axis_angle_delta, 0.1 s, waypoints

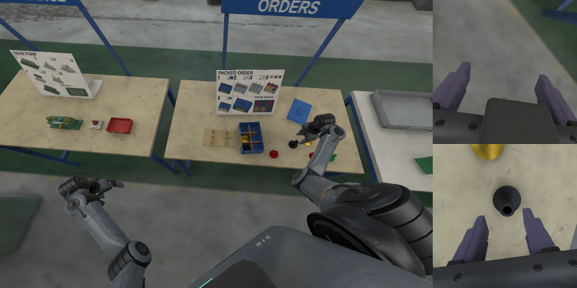R 249 -662 101, 0 0 -100, -88 47 0, 50. L 528 418 135, 0 0 -100, 0 -100 0, 94. Base. Camera 208 -28 925, 31 -18 -93, -51 -86 0

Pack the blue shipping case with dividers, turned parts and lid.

right position: 0.0 0.0 -3.0; rotation: -0.62 0.78 -0.13 0.2
left position: 0.0 0.0 0.0
base: 0.0 0.0 0.0
